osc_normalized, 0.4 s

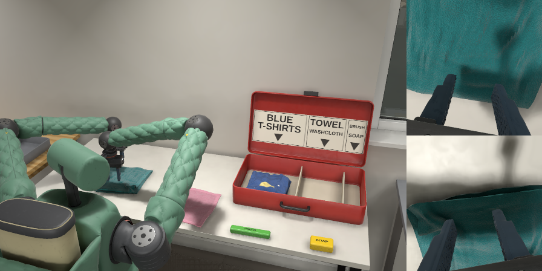R 637 233 84, 0 0 -100, -22 98 0, 44. L 799 301 82, -1 0 -100, -5 100 0, 44. Base. Camera -818 -755 1146, 85 30 -44, 32 -95 -3

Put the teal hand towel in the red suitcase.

[-0.011, 0.144, -0.125, 0.004, -0.004, -0.197, 0.19, 0.251, -0.119, -0.122, 0.000, 0.000, 0.000, 0.20, 0.000, 0.000, 0.000]
